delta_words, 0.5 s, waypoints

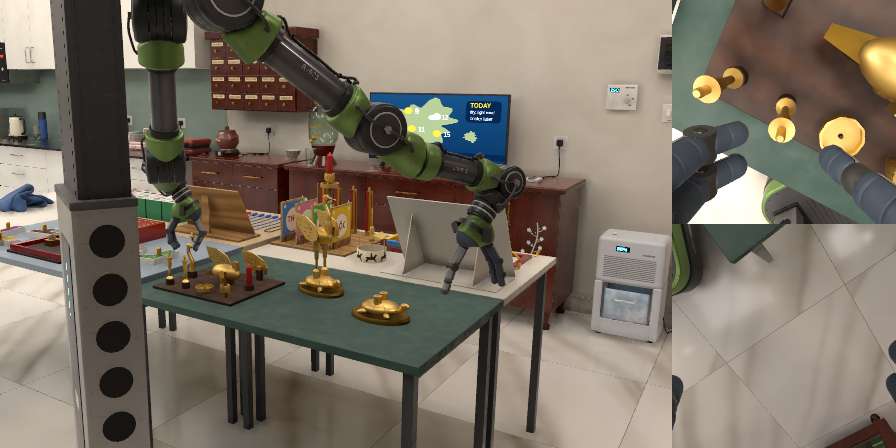R 305 438 1425, 0 100 0, 88 0 47, 126, tips 0 -75 146, 12 74 147, -12 74 147. L -467 507 2038, -6 100 1, 99 6 -15, 45, tips 0 31 145, 12 -31 146, -12 -31 146. Base. Camera 1377, 0 21 98, 100 -1 0

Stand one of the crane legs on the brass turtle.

R near 1 tipaway 0 L down 14 near 1 tipaway 0 close 4t500496500i500504501m500504501 B500500500
